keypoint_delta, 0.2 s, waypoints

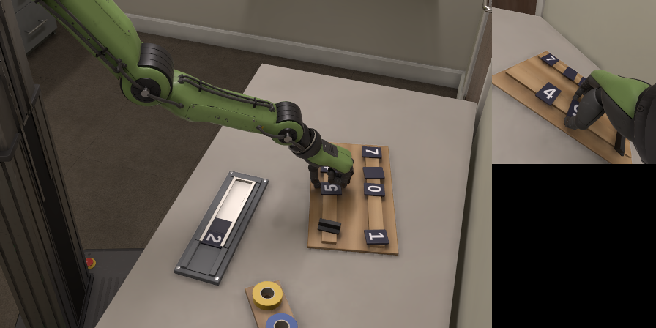R 183 921 1002, 2 100 9, 100 -2 1, 26, tips 15 18 124, 15 74 125, 6 44 70, -10 40 61. Base. Camera 946, 0 65 76, 100 1 0

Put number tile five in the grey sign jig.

R500500500515499500485499500t500507499i501493499m500500498r500500498 B500500500
